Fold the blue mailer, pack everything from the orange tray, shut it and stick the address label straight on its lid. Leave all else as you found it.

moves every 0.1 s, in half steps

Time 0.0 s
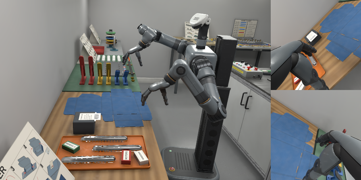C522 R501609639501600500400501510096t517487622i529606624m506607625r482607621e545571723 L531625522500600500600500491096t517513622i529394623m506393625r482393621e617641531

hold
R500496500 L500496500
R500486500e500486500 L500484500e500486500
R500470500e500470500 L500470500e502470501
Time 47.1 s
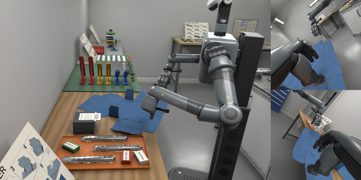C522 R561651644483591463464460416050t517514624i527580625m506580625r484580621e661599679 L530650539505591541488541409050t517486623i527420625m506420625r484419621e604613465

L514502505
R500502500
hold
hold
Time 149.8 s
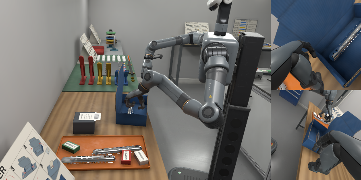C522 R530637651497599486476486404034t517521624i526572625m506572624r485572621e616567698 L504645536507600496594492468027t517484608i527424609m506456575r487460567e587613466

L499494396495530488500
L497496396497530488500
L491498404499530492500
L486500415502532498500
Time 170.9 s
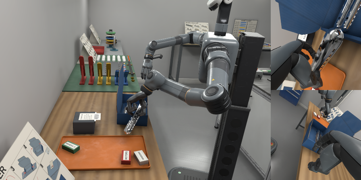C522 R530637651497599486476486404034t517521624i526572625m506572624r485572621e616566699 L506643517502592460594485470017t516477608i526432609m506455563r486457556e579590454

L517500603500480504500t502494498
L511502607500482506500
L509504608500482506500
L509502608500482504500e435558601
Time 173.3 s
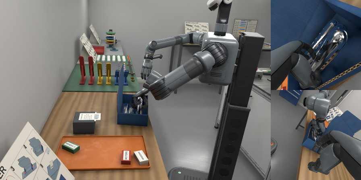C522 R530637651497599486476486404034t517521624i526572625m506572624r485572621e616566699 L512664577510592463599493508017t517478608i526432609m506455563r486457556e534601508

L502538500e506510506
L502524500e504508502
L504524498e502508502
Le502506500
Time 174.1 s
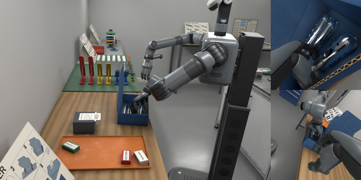C522 R530637651497599486476486404034t517521624i526572625m506572624r485572621e616567699 L512671577508593464600494508017t517478609i526433608m506455563r486457556e535603509

Lt500498499i500502499
Lt500501500i500499500
Lt500502500
Lt500503500i500497500
Lt500504500i500496500
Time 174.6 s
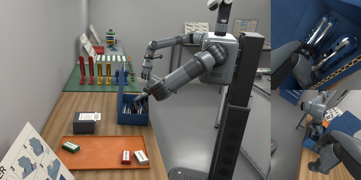C522 R530637651497599486476486404034t517521624i526572625m506572624r485572621e616567699 L512671577508593464600494508017t517478609i526433608m506455563r486457556e535603509

Lt500508500i501491500m500500502r500501502
Lt500509500i501489501m500500506r500501505
Lt500510499i501488501m500502507r500501505
L500504500t500511499i501486502m500501507r500501505
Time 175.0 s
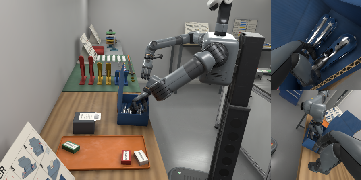C522 R530637651497599486476486404034t517521624i526572625m506572624r485572621e616567699 L512671577508593464600494508017t517478608i526432607m506456568r487458560e535603508

Lt500512499i501485502m500500506r500501505
Lt500514499i502484502r500501504
Lt500515499i502483502r500501503
Lt500516499i502482502m500500501
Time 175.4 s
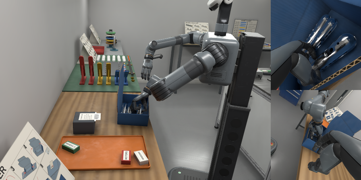C522 R530637651497599486477486404034t517521624i526572625m506572624r485572621e616567699 L512671577508593464600494507017t518477608i526430608m506456574r487460566e535603508

L498502498500498498500t500518499i502481502
L500480498510498501500t499519498i502480502
L500456496520498507500t499520497i502480501
L502434494529498510500t498519496
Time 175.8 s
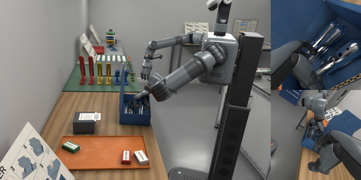C522 R530637651497599486476486404034t517521624i526572625m506572624r485572621e616567699 L512665577504596474600498507042t517493609i528411609m506456575r487460566e535602504

L505422492533498512500t499508495i500505500e504472438
L505418490535500514500t499499497i499512500
L503424484533500514500t500490498i499512500
L507434457521498509500t500490498
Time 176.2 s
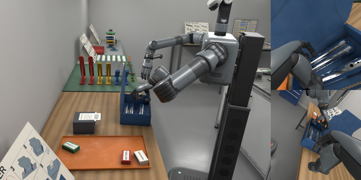C522 R530637651497599486476486404034t517521624i526572625m506572624r485572621e616566699 L513650576495600496600506507035t517491609i527421609m506456575r487460566e538596489

L511442433508498503500i500503500e525454422
L509466449
L505488482t500499500
Lt500499500
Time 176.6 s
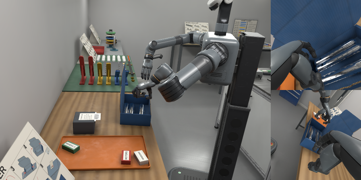C522 R530636650497599486477486404034t517521624i526572625m506572624r485572621e616566698 L515642566493600500599507508027t517484608i527424609m506456575r487460566e541589478

hold
hold
L500500498
L500500496
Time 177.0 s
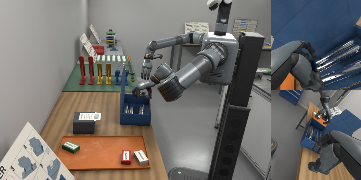C522 R530637651497599486476486404034t517521624i526572625m506572624r485572621e616566699 L514642567493600499599507508027t517484608i527424609m506456575r487460566e541590479

L498500496
hold
hold
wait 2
Lt500500501i500499502
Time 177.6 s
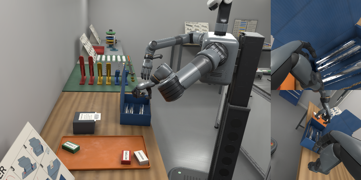C522 R530637651497599486476486404034t517521624i526572625m506572624r485572621e616566699 L514642566493600499599507508027t517484608i527424609m506456575r487460566e541589478

Lt500504507i500493509
Lt499514514i501482515
Lt500524513i502477512
Lt500524506
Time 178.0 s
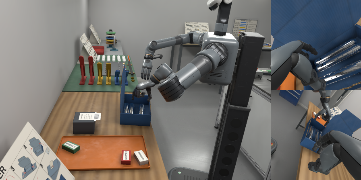C522 R530637651497599486476486404034t517521624i526572625m506572624r485572621e616566699 L514642566493600499599507508058t516503623i528400625m506456575r487460566e541589478

Li501491499
hold
hold
hold
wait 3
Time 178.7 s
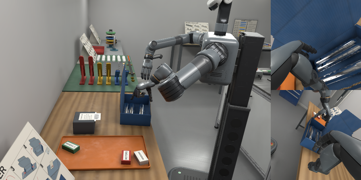C522 R530637651497599486476486404034t517521624i526572625m506572624r485572621e616566699 L514642566493600499599507508070t517513622i529397624m506456575r487460566e541589478

L499500492502498500500t500498501i500501500
L495500454508488497500t500488502i499506501
L490500418512476493500t500482502i499510501
L492498414512476493500i499509499e545448431
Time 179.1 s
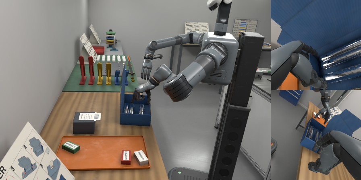C522 R530637651497599486476486404034t517521624i526572625m506572624r485572621e616566699 L513642555496600505598503520050t517498624i528407627m506456575r487460566e547585470

L493498432512480495500t500490499e544458445
L492498444510482495500t500497500i499506499e561498452
L490498443510482495500t500497500i500501500e587538458
L491500432510480495500t500492500i499506500m500500499r500500499e602550461
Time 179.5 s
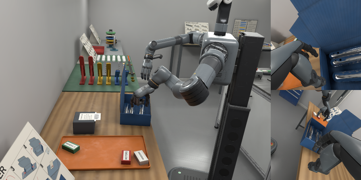C522 R530637651497599486476486404034t517521624i526572625m506572624r485572621e616566699 L511642544498599511595498531042t517493624i527413625m506456575r487460566e561584459

L491500422510478495500t500498500i500503500m500500501r500500501e600536467
L490500414512474495500t500498500i500504500m500500499r500500501e590506468
L487500405514470493500t500492499i499510499m500500497r500500498e580464462
L481500401514470493500t500501500i500502500m500499500r500500499e566446467
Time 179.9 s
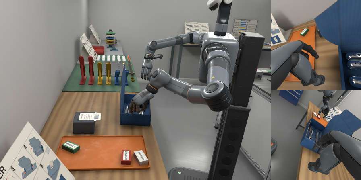C522 R530637651497599486476486404034t517521624i526572625m506572624r485572621e616566699 L509642523500597522586488550030t517485623i526422625m506456573r487460566e580584451

L473500404514470493500i500498500m500500502r500500501
L456502413508470495500m500500502
L437504426500472500500t500503500r500500501
L420508441494476504500e466512508
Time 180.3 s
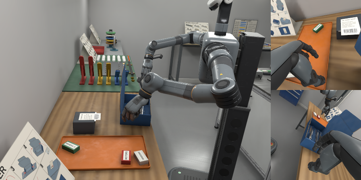C522 R530637651497599486476486404034t517521624i526572625m506572624r485572621e616566699 L498642506497596527574484566037t517490624i527417625m506456575r487460567e587580448

L411510452492478505500
L407508456492478505500
L409508458494478504500
L411510458494480504500
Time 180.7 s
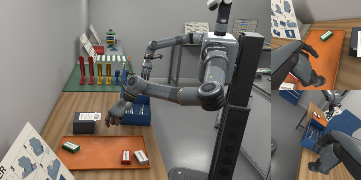C522 R530637651497599486476486404034t517521624i526572625m506572624r485572621e616566699 L481644497491597522564488576037t517491624i527417625m506456575r487460567e576585453

L409510458492480505500
L407510458492478507500
L407508460494478506500
L409510460494478504500
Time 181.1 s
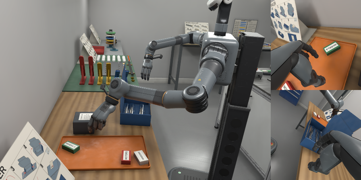C522 R530637651497599486476486404034t517521624i526572625m506572624r485572621e616566699 L458646486484597516549494587037t517491624i527417625m506456575r487460567e563592461

L409510458492480505500
L411508460492480507500
L415508464492480507500e436502558
L438506474494486504500
